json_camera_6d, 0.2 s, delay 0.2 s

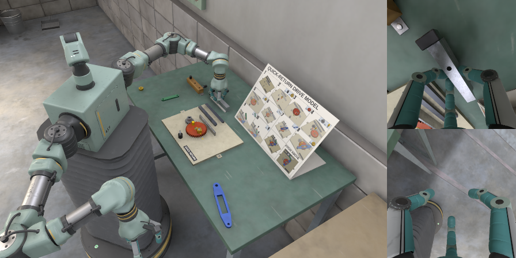R -151 373 939, 25 84 49, -83 44 -34, 75, tips 0 -46 147, 39 23 146, -39 22 146. L 137 -162 1654, 1 72 70, 87 -35 35, 18, tips 0 23 146, 9 -10 142, -10 -10 143. Base. Camera 1057, -1 -72 -70
{"right": {"position": [-0.151, 0.373, 0.939], "rotation": [0.504, 0.320, -0.802, -0.828, 0.443, -0.344], "gripper": 0.075, "thumb": [0.000, -0.046, 0.147], "index": [0.039, 0.023, 0.146], "middle": [-0.039, 0.022, 0.146]}, "left": {"position": [0.137, -0.162, 1.654], "rotation": [-0.496, -0.601, 0.627, 0.868, -0.355, 0.347], "gripper": 0.018, "thumb": [0.000, 0.023, 0.146], "index": [0.009, -0.010, 0.142], "middle": [-0.010, -0.010, 0.143]}, "base": [0.000, 0.000, 0.000]}

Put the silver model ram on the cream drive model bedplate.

{"right": {"position": [-0.151, 0.373, 0.939], "rotation": [0.504, 0.320, -0.802, -0.828, 0.443, -0.344], "gripper": 0.075, "thumb": [0.000, -0.046, 0.147], "index": [0.040, 0.023, 0.146], "middle": [-0.039, 0.023, 0.146]}, "left": {"position": [0.137, -0.201, 1.610], "rotation": [-0.496, -0.600, 0.627, 0.868, -0.354, 0.348], "gripper": 0.003, "thumb": [0.000, 0.006, 0.139], "index": [-0.001, 0.000, 0.135], "middle": [0.001, 0.001, 0.135]}, "base": [0.000, 0.000, -0.001]}
